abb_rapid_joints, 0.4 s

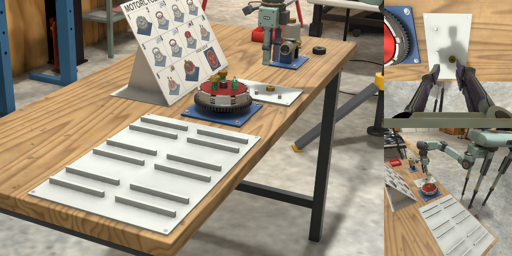R joints 51 105 -75 103 -71 101 33, 694 26 105, 0 0 -100, 39 -92 0, 36. Torso joints 618. Base. Camera -447 1326 626, 69 -61 -40, -66 -75 2
MoveAbsJ [50.9,105.2,-74.7,103.1,-71.3,100.9,33.0], vmax, fine, tool0;
g_MoveTo 36.2;
Set_torso [618.4];
Set_base [0.0,0.0,0.0];

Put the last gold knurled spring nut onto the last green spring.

MoveAbsJ [53.7,100.3,-79.1,107.4,-76.9,97.1,10.2], vmax, fine, tool0;
